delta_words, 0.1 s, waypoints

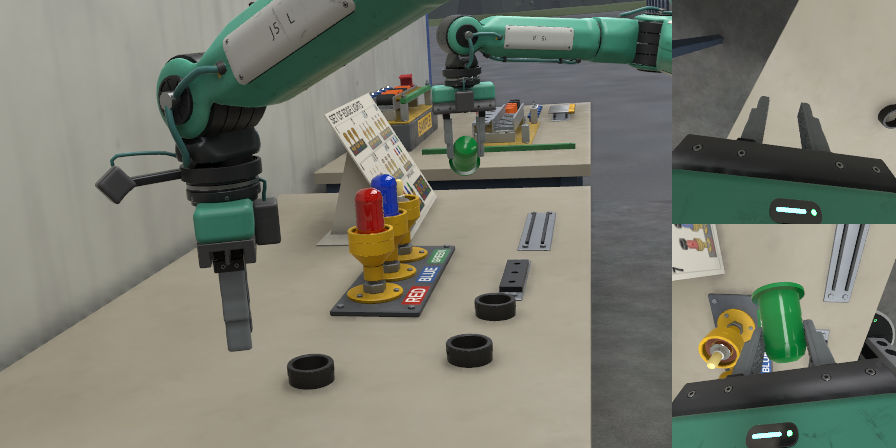R 217 254 1573, 0 100 2, 100 0 -6, 44. L -109 260 730, 0 100 -1, -9 1 100, 34. Base. Camera 442, -2 23 97, 100 8 0

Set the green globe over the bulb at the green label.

R left 11 up 13 near 4 tipnear 6 close 2 L away 1 tipaway 0 B500500500
